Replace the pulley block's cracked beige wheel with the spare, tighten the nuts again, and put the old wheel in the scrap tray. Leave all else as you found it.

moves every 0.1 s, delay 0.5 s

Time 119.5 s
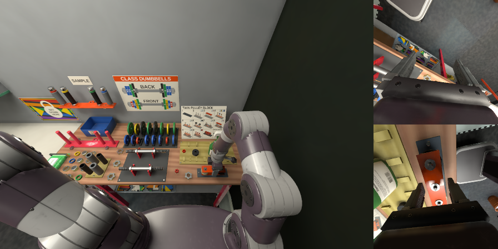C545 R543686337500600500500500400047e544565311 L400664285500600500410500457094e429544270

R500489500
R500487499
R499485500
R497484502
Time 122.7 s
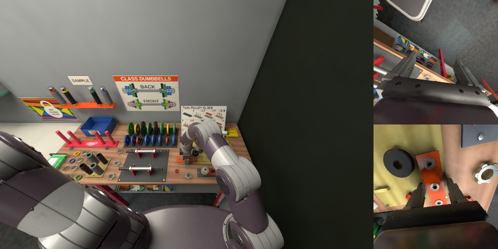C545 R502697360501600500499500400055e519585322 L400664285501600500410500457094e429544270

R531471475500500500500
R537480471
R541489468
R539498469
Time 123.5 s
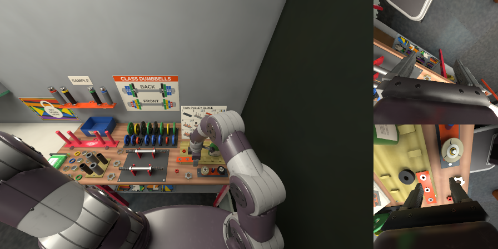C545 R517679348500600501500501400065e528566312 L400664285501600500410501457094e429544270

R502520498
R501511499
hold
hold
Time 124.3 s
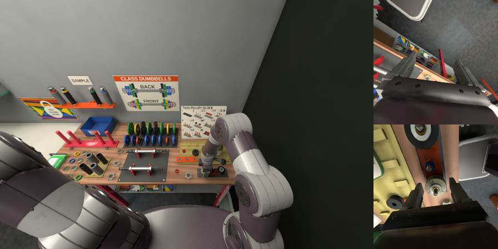C545 R530691337500600500500500400065e535569313 L400664285501600500410500457094e429544270

R501499499500500500460
R500500500500500500460
R500500500500500500490
R501497499500500500490
R501492499500500501490
R500486500
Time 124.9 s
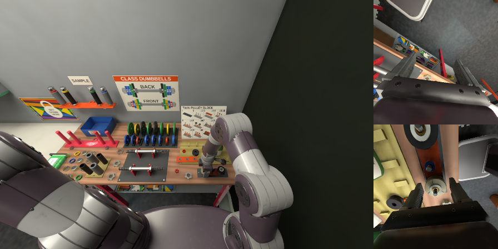C545 R530690337500600500500500400065e535569313 L400664285501600500410500457094e429544270

R500480500500500500500
R501476500
R503476499
R509481499
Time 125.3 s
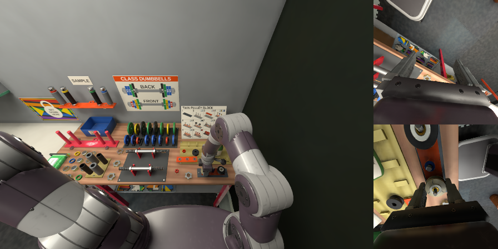C545 R530690337501600500499500400048e535568313 L400664285501600500410500457094e429544270

R517489500
R527495501
R538499501
R546500501
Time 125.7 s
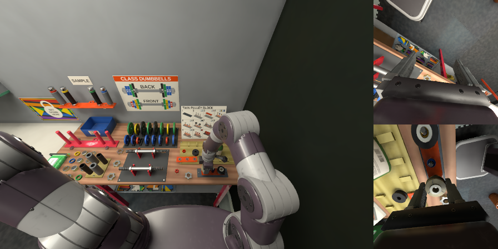C545 R530682338500600500500500400048e537562308 L400664285501600500410500457094e429544270

R551501500
R551501500
R548501500
R542505501
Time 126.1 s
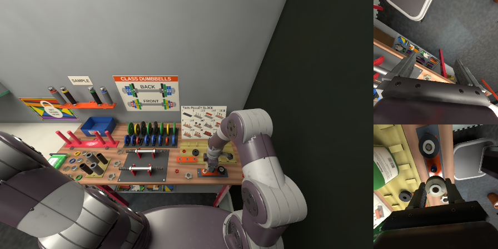C545 R537677338499600500500500400048e542558305 L400664285501600500410501457094e429544270

R536513500
R528522500
R521531500
R513534500
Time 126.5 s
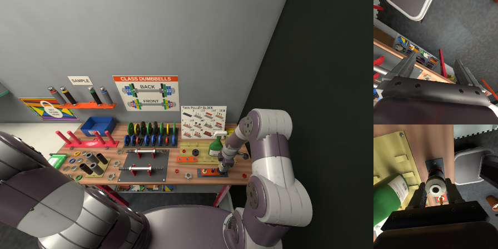C545 R558677338499600500500500400048e554559306 L400664285501600500410501457094e429544270

R505530499
R501522499
R500513500
R499507499
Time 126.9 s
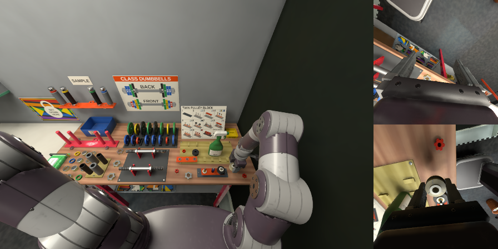C545 R573683338499600500500500400048e564564309 L400664285501600500410501457094e429544270

hold
hold
R500500499500500500513
R500499499
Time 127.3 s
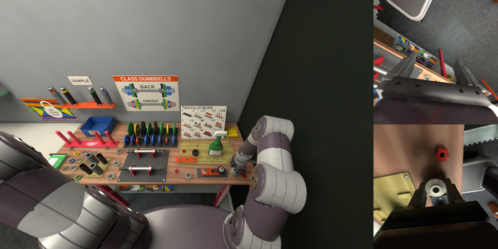C545 R577696338500600500500500400048e568574315 L400664285500600500410500457094e429544270

R500492499
R499482499500501500500
R497470499500507500500
R493463500500514501500
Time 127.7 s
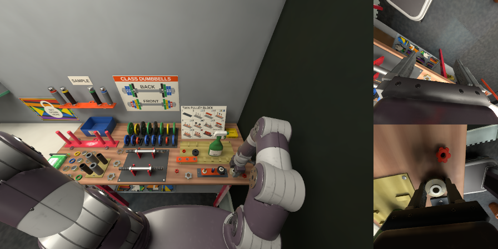C545 R577697339500600500500500400048e568575316 L400664285500600500410500457094e429544270

R485465499500517501503
R475473498500519500500
R466484499499519500500
R459494499499519501500
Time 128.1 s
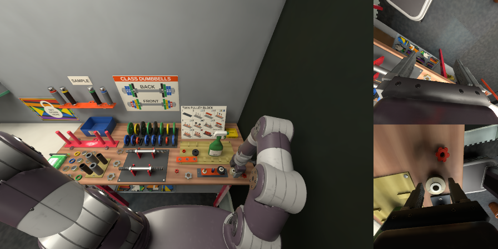C545 R577694338500600500499500400061e567572314 L400664285500600500410500457094e429544270

R453498499500519501500
R451499498500519501500
R450500500500520501500
R452500505500519501500
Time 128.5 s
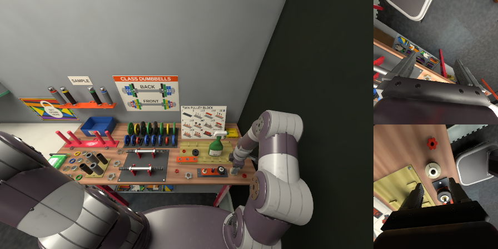C545 R570680338501600501475501403064e561561307 L400664285500600500410500457094e429544270

R458500518500519502500
R465501530500519502500
R472503538500519501500
R476506542500519501500
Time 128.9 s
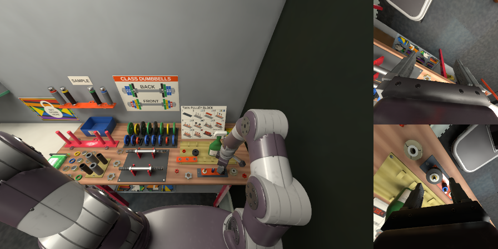C545 R551678338501600500448501415064e549559306 L400664285500600500410500457094e429544270

R479511542501519501500
R480515540501519501500
R482516537501520501500
R485514532501520501500
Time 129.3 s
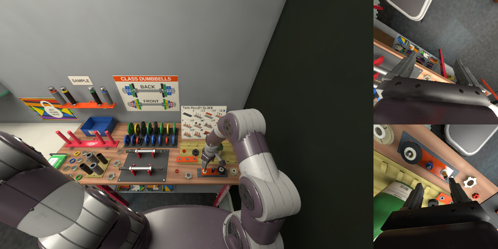C545 R533678346501600500426500433064e539562310 L400664285500600500410500457094e429544270

R489510522501519501500
R494506513501518500500
R498502505501511500500
R500501501
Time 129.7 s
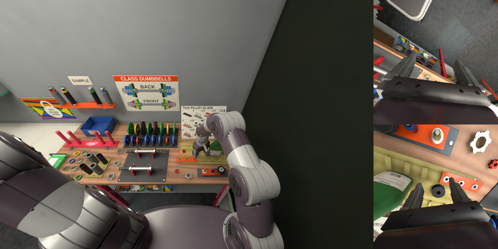C545 R523683364500600499410500457064e533573320 L400664285500600500410500457094e429544270

hold
hold
hold
R501502499
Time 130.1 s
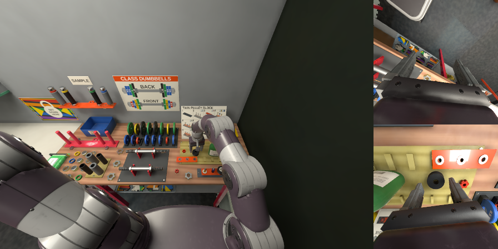C545 R518687374500600499401500485064e530583326 L400664285500600500410500457094e429544270

R501507498
R501513498
R501516498
R501513499
R501509499
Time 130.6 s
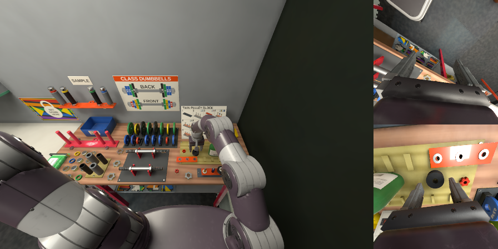C545 R518688375500600500401500488064e530583326 L400664285501600500410500457094e429544270

R501504499
hold
hold
R501499499500500500460
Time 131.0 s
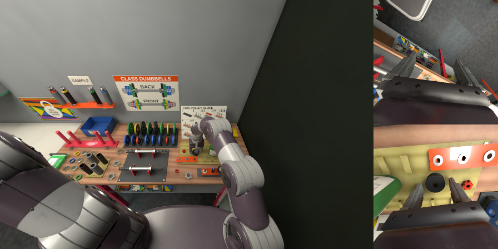C545 R518693374500600500401500488064e530587327 L400664285501600500410500457094e429544270

R501499499500500500460
R500499499500500500460
R500499499500500500490
R501499500500500500490
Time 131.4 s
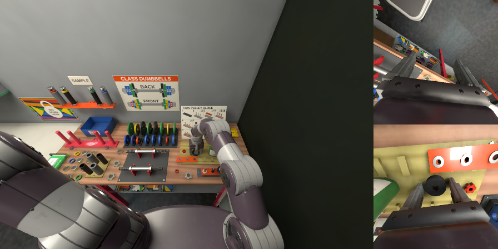C545 R518696374500600500401500488064e529589328 L400664285501600500410500457094e429544270

R501499500500500501490
hold
hold
hold
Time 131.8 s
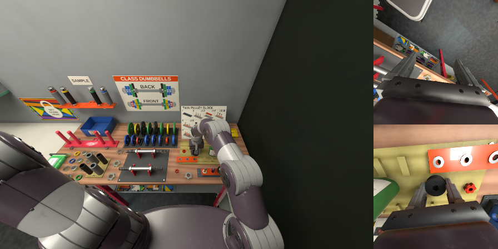C545 R518696374500600500401500488047e529589328 L400664285501600500410500457094e429544270

hold
R501494499501498500500
R501488498501495500500
R501483497500489500500
R502480495500484500500
R504479491500482500500
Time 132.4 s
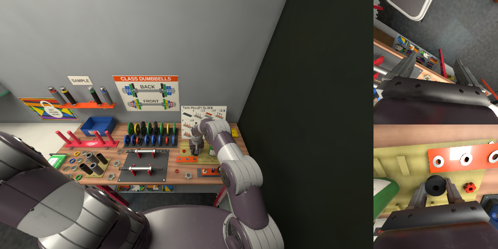C545 R518696374500600500401500488047e530589328 L400664285501600500410500457094e429544270

R506481486499482499500
R507484481499482499500
R508487478500482500500
R508488476500482500500
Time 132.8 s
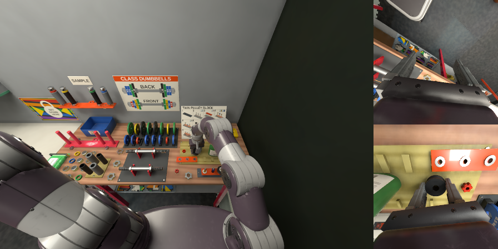C545 R518691374500600501402500479047e530585326 L400664285501600500410500457094e429544270

R509490475499482500500
R509491475499482500500
R509493474500482500500
R509494474500482499500
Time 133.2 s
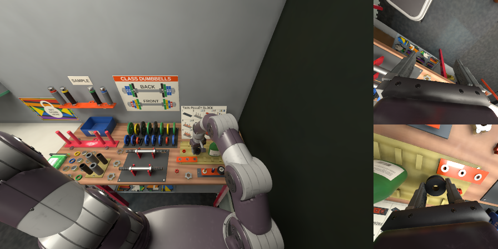C545 R520683368500600500412500453047e531576322 L400664285501600500410500457094e429544270

R509495474499482499500
R509496476499482500500
R509497477500483500500
R508498480500483500500
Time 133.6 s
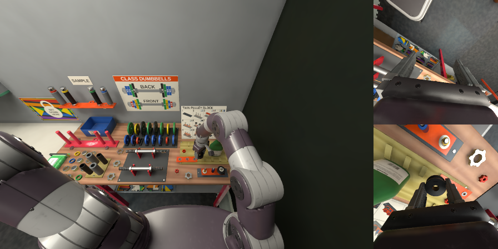C545 R523679358500600500428500430047e534568315 L400664285501600500410500457094e429544270

R506499483500482500500
R505500487500482500500
R504501490500482499500
R503501494500482499500
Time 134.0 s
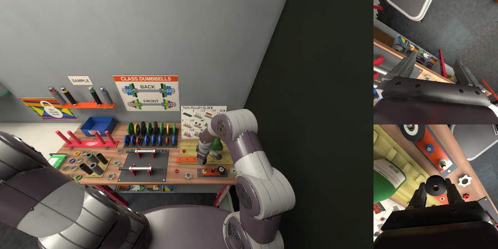C545 R527677347500600500451500413047e536562309 L400664285501600500410500457094e429544270

R501502497500483500500
R501501499500490500500
hold
hold
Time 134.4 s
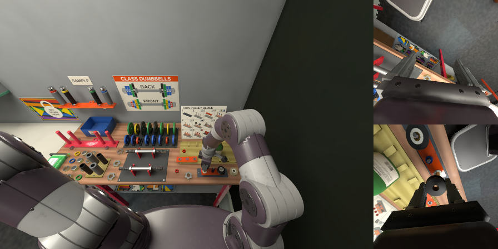C545 R530677339500600501476500403047e537560306 L400664285501600500410500457094e429544270

hold
R500504499
R500508499
R500512499
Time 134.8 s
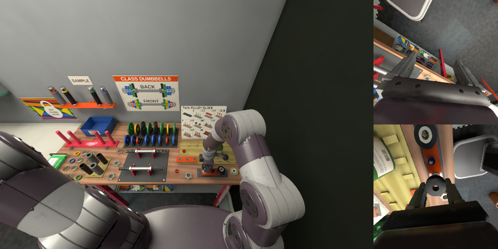C545 R530678337500600500499500400047e537560305 L400664285501600500410500457094e429544270

R501515499
R501515499
R501512499
R501511499
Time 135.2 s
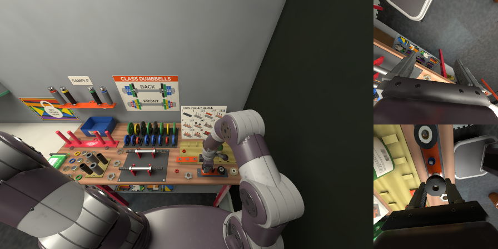C545 R530679338500600500499500400047e537560306 L400664285501600500410500457094e429544270

R501510499
R500508499
R500505500
R501502500
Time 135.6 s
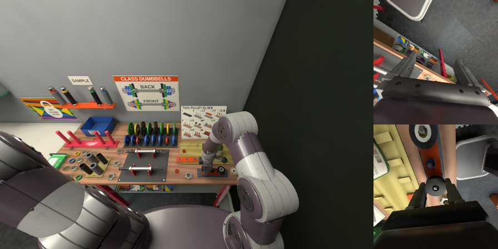C545 R530686337500600500499500400047e536565310 L400664285501600500410500457094e429544270

hold
R501500499
hold
R501500499500500500513
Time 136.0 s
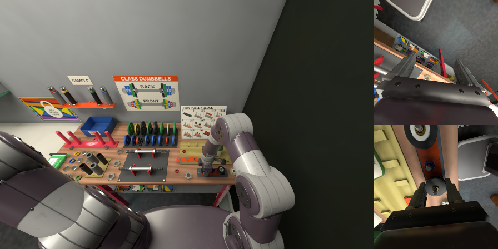C545 R530690337500600500499500400047e535568312 L400664285501600500410500457094e429544270

hold
R500499499
R500491500
R502482500
R508474500
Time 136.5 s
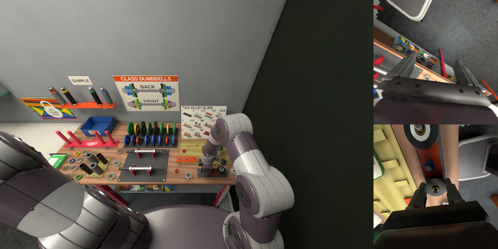C545 R530690337500600501499501400047e535569313 L400664285501600500410500457094e429544270

R516471499499500501481
R529480500
R542492501500500500500
R551498501
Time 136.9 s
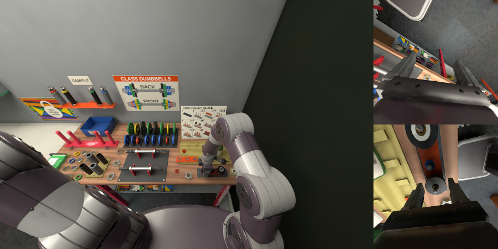C545 R530688337500600501499501400060e535568312 L400664285501600500410500457094e429544270

R554500501
R555502501500500499500
R554505501
R547514501
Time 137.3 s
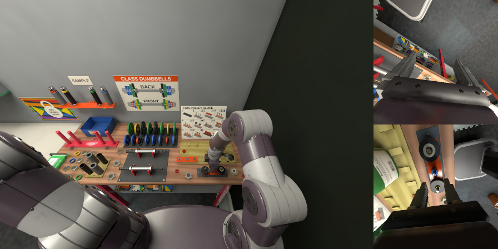C545 R540678338499600500499500400041e542560306 L400664285501600500410501457094e429544270

R538522500
R524521500
R513515500
R505508499
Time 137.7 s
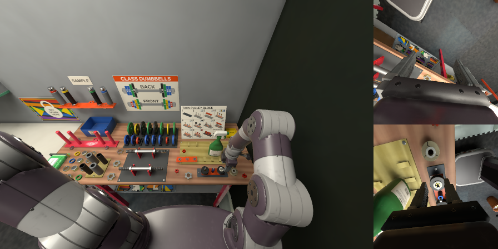C545 R562679338499600500499500400041e555560306 L400664285501600500410501457094e429544270

R501502499
hold
hold
hold
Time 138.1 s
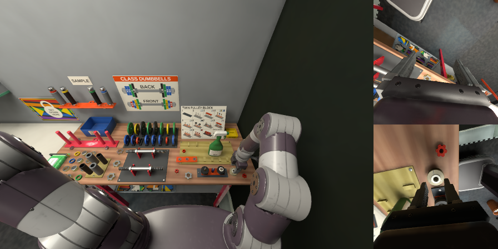C545 R576687339499600500499500400041e566567310 L400664285500600500410500457094e429544270

R500504499
R499509498
R499511499
R500510499
R500506499
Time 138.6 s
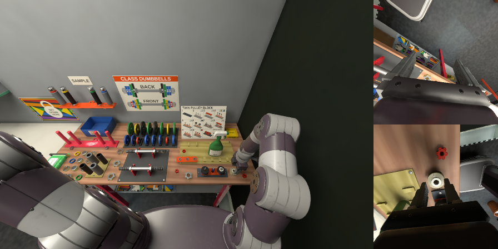C545 R577688339499600500499500400041e567568311 L400664285500600500410500457094e429544270

hold
hold
R500499499500500500460
hold
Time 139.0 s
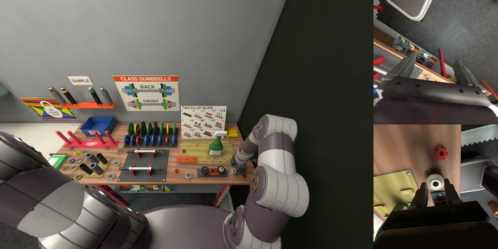C545 R577691338500600500499500400041e567571313 L400664285500600500410500457094e429544270

hold
hold
hold
hold
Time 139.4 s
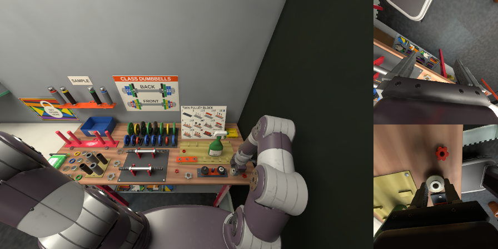C545 R577693338500600500499500400041e568572314 L400664285500600500410500457094e429544270

R500492500
R498483500
R491472499
R483466499
R472473499
R461483499
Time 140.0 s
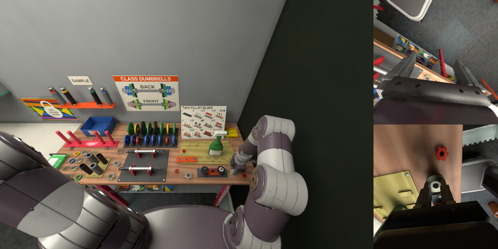C545 R577693338500600500499500400026e568572314 L400664285500600500410500457094e429544270

R454492499
R450498498
R448500498
R448500498
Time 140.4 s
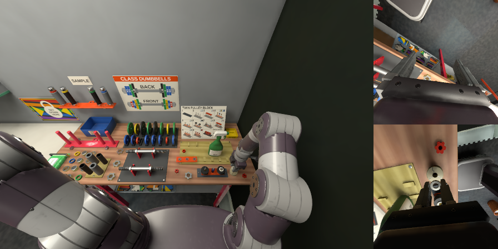C545 R573682338500600500499500400026e563563308 L400664285500600500410500457094e429544270

R454500498
R462500498
R474501498
R487503499
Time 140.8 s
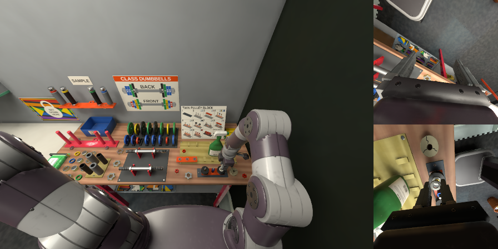C545 R554678338501600500499500400026e551559306 L400664285500600500410500457094e429544270

R495503500
hold
hold
R500499499
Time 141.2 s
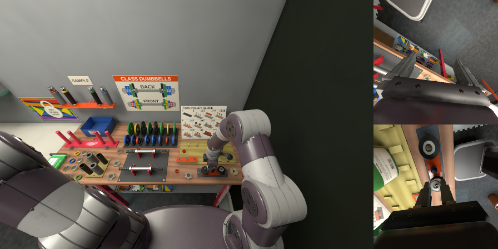C545 R534678338501600500499500400026e539560306 L400664285500600500410500457094e429544270

R500500499
R501503499
R501506500
R501510500
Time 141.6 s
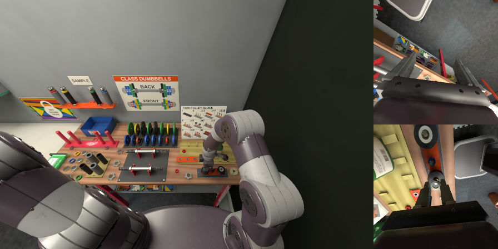C545 R530679338500600500499500400026e537561306 L400664285500600500410500457094e429544270

R501513499
R501510499
R500506500
R500505499
